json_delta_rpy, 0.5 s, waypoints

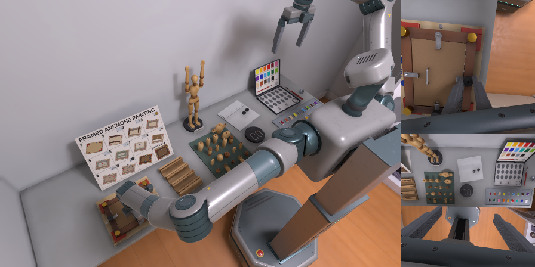R 442 -22 601, 0 0 -100, 0 -100 0, 128. L 234 795 51, 0 0 -100, -93 -36 0, 22. Base. Camera -229 780 1132, 56 -33 -76, -46 -89 5

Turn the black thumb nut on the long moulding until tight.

{"right": {"position": {"x": 0.0, "y": -0.1, "z": 0.0}, "rotation": {"roll": 0.0, "pitch": -0.1, "yaw": 0.0}}, "left": {"position": {"x": -0.3, "y": 0.4, "z": 0.5}, "rotation": {"roll": -0.1, "pitch": 0.0, "yaw": -27.5}, "grip": 0.00}}
